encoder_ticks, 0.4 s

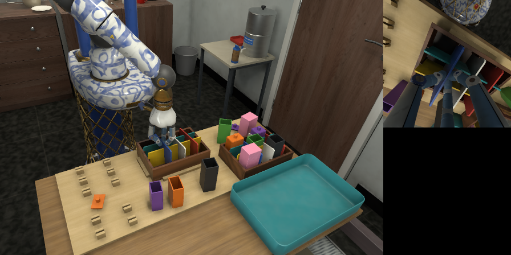R joints 35 50 55 118 -61 47 -30, 460 57 105, 1 -2 -100, 3 100 -2, 0, tips 0 -9 146, 6 4 145, -5 5 145. Torso joints 585. Base. Camera 1154 -259 758, -67 42 -61, 49 87 6
2445,2615,2675,3392,1350,2584,1711,0,0,-9,146,6,4,145,-5,5,145,585,0,0,2048

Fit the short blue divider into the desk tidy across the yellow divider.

2441,2634,2670,3391,1325,2581,1728,27,0,15,130,-21,-12,122,22,-13,120,585,0,0,2048
